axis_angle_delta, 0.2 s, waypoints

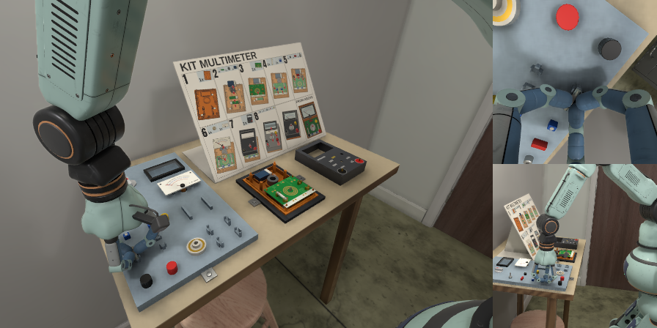R 397 290 7, 0 0 -100, -13 99 0, 4, tips 0 -12 133, 8 6 131, -6 6 132. Camera 33 255 399, 73 -40 -55, -49 -87 -1

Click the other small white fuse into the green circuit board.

position: 0.0 0.0 -0.1; gripper: 0.0; thumb: 0.0 0.5 -0.3; index: -0.4 -0.3 -0.2; middle: 0.2 -0.3 -0.3
